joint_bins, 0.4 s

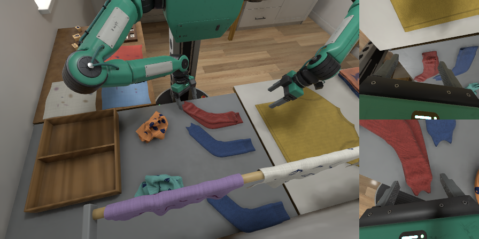R joints 84 32 -130 142 -153 71 -82, 336 -101 47, 34 19 -92, 50 -87 1, 90. L joints 105 60 -124 116 -69 59 -74, 461 252 141, -18 -35 -92, 89 -45 -1, 89. Torso joints 652. Base. Camera 826 -283 719, -50 15 -85, 24 97 3

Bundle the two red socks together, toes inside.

114 138 130 124 112 124 111 209 121 151 128 126 141 112 133 205 128 128 128 128
